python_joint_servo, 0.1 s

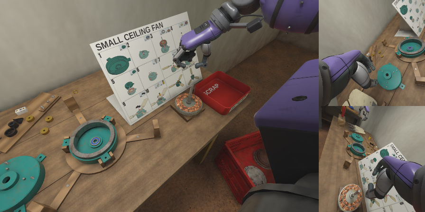R joints 78 100 -53 107 126 -59 -53, 403 -389 195, 2 3 -100, 61 79 4, 16, tips 17 24 106, 17 67 108, 6 43 74, -10 40 66. L joints 106 71 -68 119 81 -69 21, 483 227 219, -5 1 -100, -88 47 5, 28, tips 15 -25 124, 23 -68 126, 6 -68 125, -10 -40 66. Torso joints 411. Base. Head -40 49. Camera 152 -50 488, 50 -42 -76, -65 -76 0
right.servo_j([1.353, 1.737, -0.921, 1.862, 2.193, -1.029, -0.926])
right.gripper.move(0.016)
right.move_thumb(0.017, 0.024, 0.106)
right.move_index(0.017, 0.067, 0.108)
right.move_middle(0.006, 0.043, 0.074)
right.move_ring(-0.010, 0.040, 0.066)
left.servo_j([1.855, 1.231, -1.181, 2.079, 1.419, -1.212, 0.367])
left.gripper.move(0.028)
left.move_thumb(0.015, -0.025, 0.124)
left.move_index(0.023, -0.068, 0.126)
left.move_middle(0.006, -0.068, 0.125)
left.move_ring(-0.010, -0.040, 0.066)
torso.move(0.411)
base.move(0.000, 0.000, 0.000)
head.move(-0.705, 0.859)

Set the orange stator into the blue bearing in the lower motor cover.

right.servo_j([1.308, 1.754, -1.033, 1.852, 2.241, -0.914, -1.060])
right.move_thumb(0.017, 0.025, 0.106)
right.move_index(0.017, 0.068, 0.108)
right.move_middle(0.006, 0.043, 0.075)
right.move_ring(-0.010, 0.040, 0.067)
left.servo_j([1.848, 1.357, -1.117, 1.995, 1.647, -1.203, -0.002])
left.gripper.move(0.029)
left.move_thumb(0.015, -0.024, 0.124)
left.move_index(0.023, -0.069, 0.125)
left.move_middle(0.006, -0.069, 0.125)
left.move_ring(-0.010, -0.041, 0.066)
